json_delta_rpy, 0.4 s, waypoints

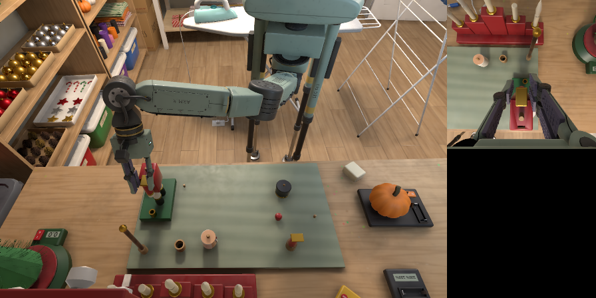R 809 -340 1075, 38 9 -92, 24 -97 0, 29. Camera 1089 -25 1651, -59 -18 -78, -23 97 -4

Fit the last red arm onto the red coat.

{"arm": {"position": {"x": 1.5, "y": 42.6, "z": 42.1}, "rotation": {"roll": -2.5, "pitch": -4.1, "yaw": 10.7}, "grip": 0.32}}
